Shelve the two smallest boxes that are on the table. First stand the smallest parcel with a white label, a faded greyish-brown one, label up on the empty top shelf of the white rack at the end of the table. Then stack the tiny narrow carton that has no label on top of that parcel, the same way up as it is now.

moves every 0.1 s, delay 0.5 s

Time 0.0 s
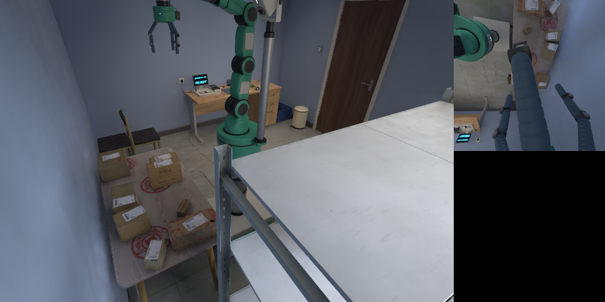C532 R423544565498600499484498401128e525504637

hold
R500506496
R499515491500499500500
R496526484
R495536478499499501500
R494545473498501501500
R494549471498504501500
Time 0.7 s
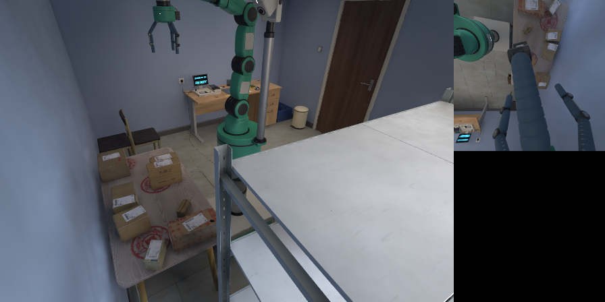C532 R423545565498600499484498401128e525504637

R493551470497507502500
R493552469496510502497
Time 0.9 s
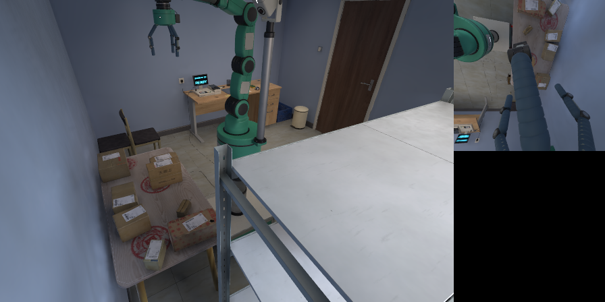C532 R423549562498600499485498401128e525504636

R495551470494514502500
R494551469493518501496
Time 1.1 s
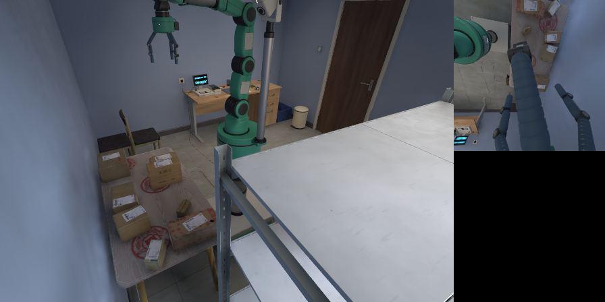C532 R421558557497600498485498401128e523504636

R494549471493521501500
R494546473492523500500
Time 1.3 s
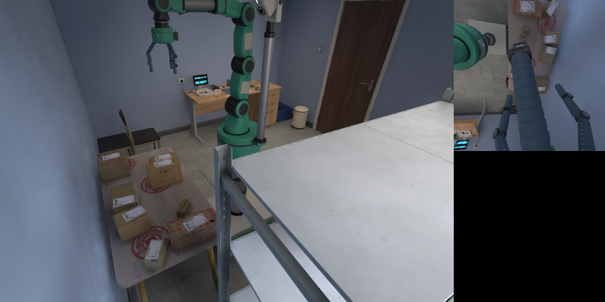C532 R420568550497600498481497402128e521504634

R494543474492523500500
R495543475492523499500
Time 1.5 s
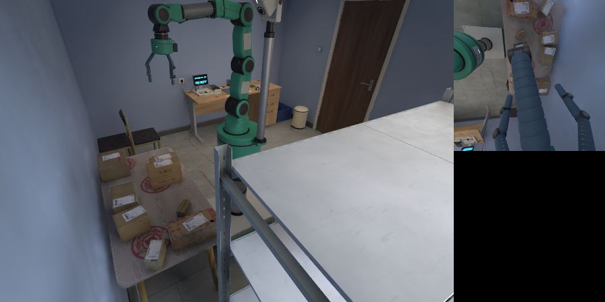C532 R419579544495600496473494404128e518504632

R495543474491523498500
R495543475491522497497
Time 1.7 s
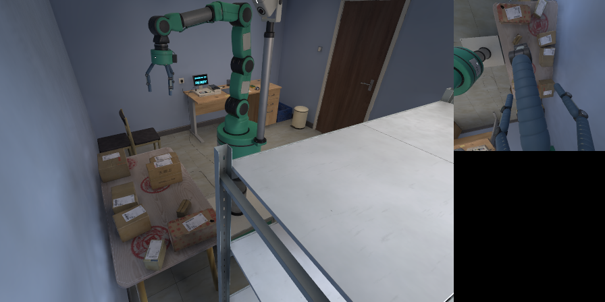C532 R418590537494599492460490409124e516505630

R494541475491522496500
R494542475491522496500
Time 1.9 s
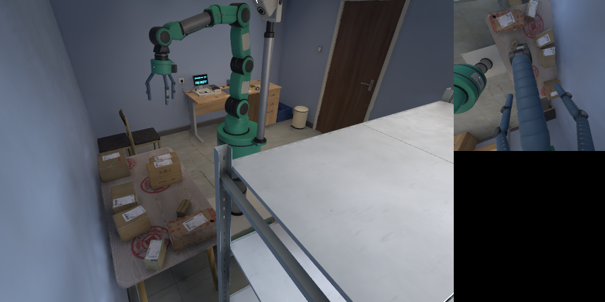C532 R416600532492599488444486418124e514505628

R495542475491522495500
R495541476491522494495
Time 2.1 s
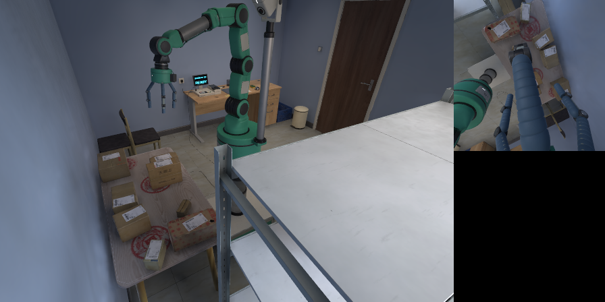C532 R415610526491598485431483429124e511505625

R495541476492522493500
R495540476492522493500
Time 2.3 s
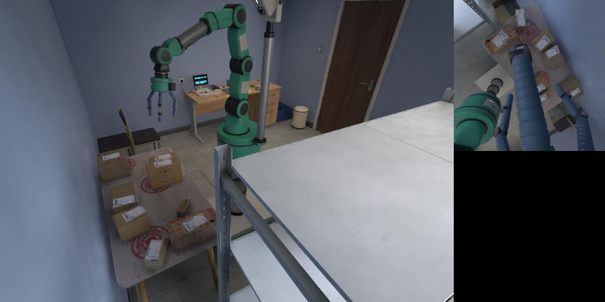C532 R414619521491598480420481443124e508506622

R495538476492521493500
R495536477492521492500
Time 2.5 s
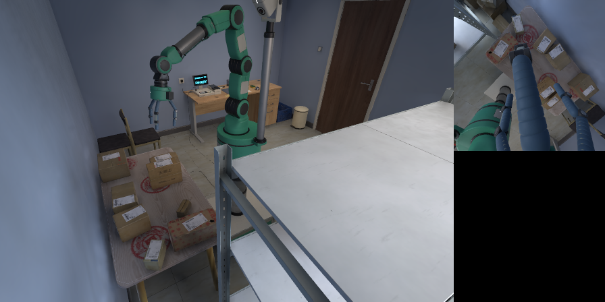C532 R413628515491597476411482458121e504507618

R495536478492521492500
R495535479492522491500
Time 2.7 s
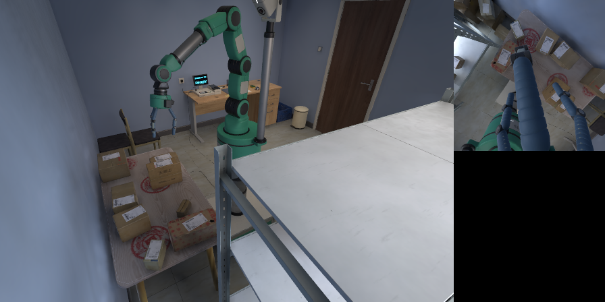C532 R412637510492596472405484474118e499509613

R496533479493522491500
R496533479494521491497
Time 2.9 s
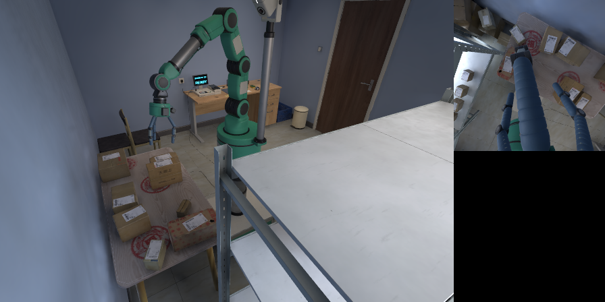C532 R411645505492595469401489490118e495510609

R496532479493521491500
R495532481493521491500
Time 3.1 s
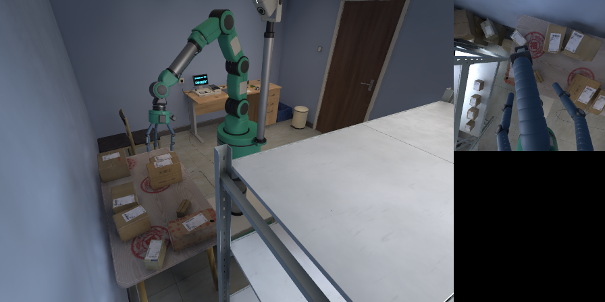C532 R410653500493594465400495506118e490513604

R495532481494521490500
R495531480494521490500
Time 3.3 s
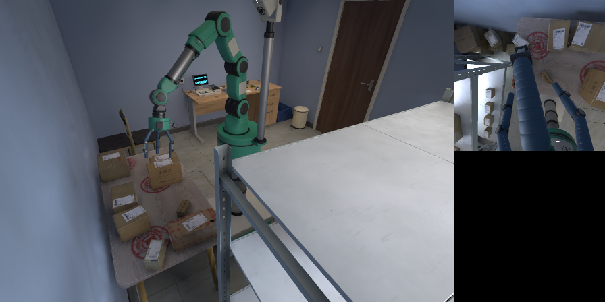C532 R409661496494592462403503522118e486515599

R496532480493521490500
R496531481493521489500
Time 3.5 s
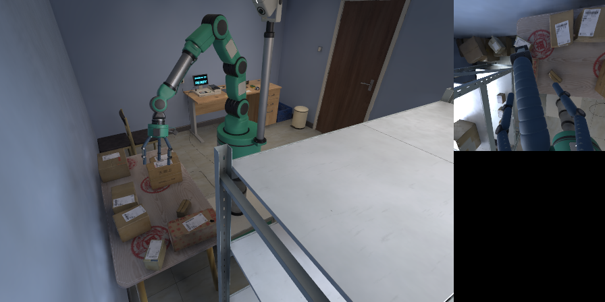C532 R409668491494591460408510537118e482518594

R496532480494521489500
R495532480494520489500e483522479
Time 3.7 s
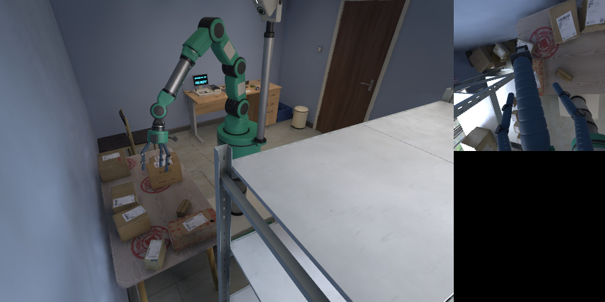C532 R408675487494590457415519550115e478521589

R495533479493520488500e481523478
R495536478493520488500
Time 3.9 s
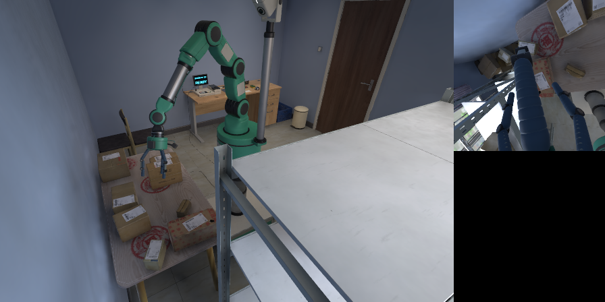C532 R407682483494589454426527562115e474525584

R495541475494519488500
R495544473494519488500
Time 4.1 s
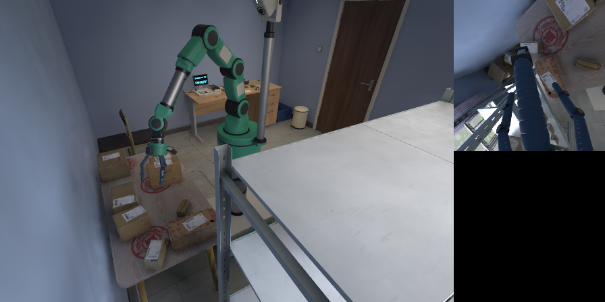C532 R406689479494587451439535571115e470529580

R494548471494517488500
R494551470495514490500
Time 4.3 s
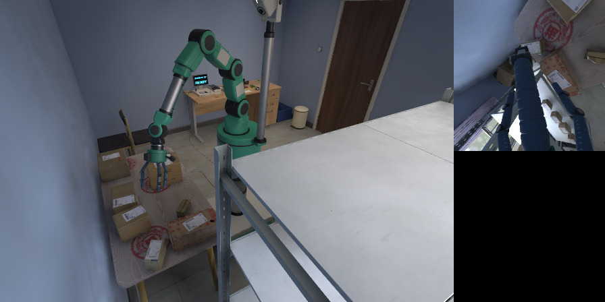C532 R406696474494586449453543577115e466534575

R494551469496511492500
R495552470496508494500
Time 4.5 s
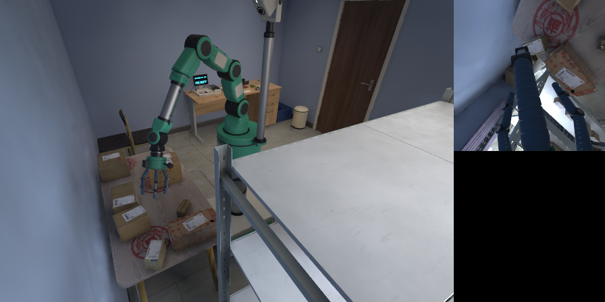C532 R405704470495584446469550581115e462539570

R495550473497504497500
R495545476
